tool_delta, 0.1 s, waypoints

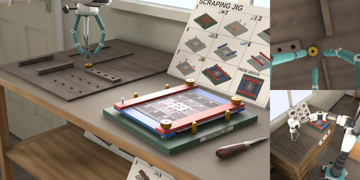R -171 442 1533, 0 100 0, 0 0 100, 43, tips 0 -28 199, 25 14 199, -24 14 199. Base. Camera 508, 0 36 93, 100 0 0

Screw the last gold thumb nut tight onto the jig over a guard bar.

R500490525500500500501t500500500i500499500m500500500 B500500500
